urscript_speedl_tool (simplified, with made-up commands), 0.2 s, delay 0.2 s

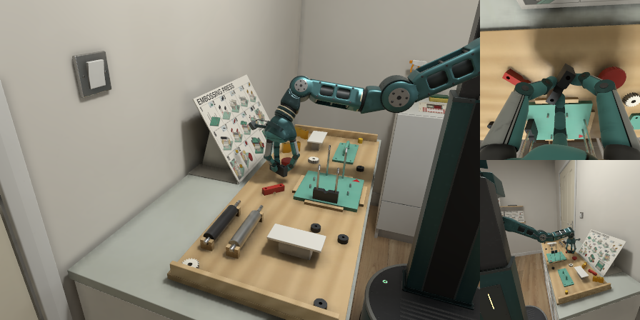R 117 463 965, -1 100 0, 83 0 56, 26, tips 0 -14 155, 22 12 153, -22 13 153. Base. Camera 528, 0 42 91, 100 1 0

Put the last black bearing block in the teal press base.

speedl(in_tool([0.001, 0.000, -0.010, 0.00, 0.00, 0.00]), a=5)
rq_move(236)
set_thumb([0.000, 0.000, 0.000])
set_index([0.000, 0.000, 0.000])
set_middle([0.000, 0.000, 0.000])
set_base([0.000, 0.000, 0.00])
